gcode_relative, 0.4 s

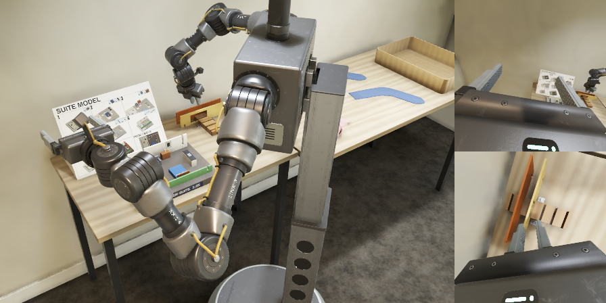R 478 -500 942, -8 -43 -90, -98 18 0, 22. L 465 441 1406, 82 -56 -7, -57 -82 -6, 110. Base. Camera -134 1226 2022, 21 -77 -60, -97 -26 1

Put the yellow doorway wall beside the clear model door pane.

T1 G91 G1 X-21.8 Y-52.8 Z-14.9 A0.1 B-0.1 C-21.7 S22.4
